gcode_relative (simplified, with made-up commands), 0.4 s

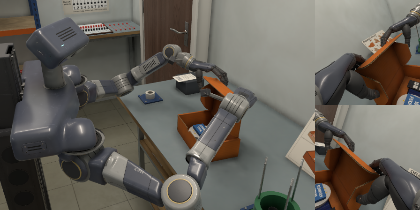R 632 -88 195, 25 50 -83, 70 50 51, 74, tips 16 1 125, 20 90 125, 4 90 125, -13 89 121, -27 90 109. L 633 87 195, 25 -50 -83, -69 51 -51, 76, tips 18 0 125, 21 -91 125, 4 -91 125, -13 -92 122, -28 -93 108. Base. Camera 74 -936 727, 26 84 -47, 95 -30 0

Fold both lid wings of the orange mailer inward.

T1 G91 G1 X-0.6 Y0.2 Z0.1 A-0.1 B-0.3 C0.3 S61.4
T1 M100 (thumb) 0.8 -0.1 -0.1
T1 M100 (index) -0.2 -2.0 -0.1
T1 M100 (middle) 0.0 -1.3 0.0
T1 M100 (ring) 0.0 -1.6 0.0
T1 M100 (little) 0.2 -2.0 0.2
T2 G91 G1 X-0.4 Y-0.1 Z0.3 A-0.3 B0.2 C-0.2 S53.1
T2 M100 (thumb) -2.7 -5.9 -0.2
T2 M100 (index) 0.6 4.8 -0.1
T2 M100 (middle) 0.0 1.7 -0.2
T2 M100 (ring) 0.0 4.3 0.0
T2 M100 (little) -0.1 4.4 0.8
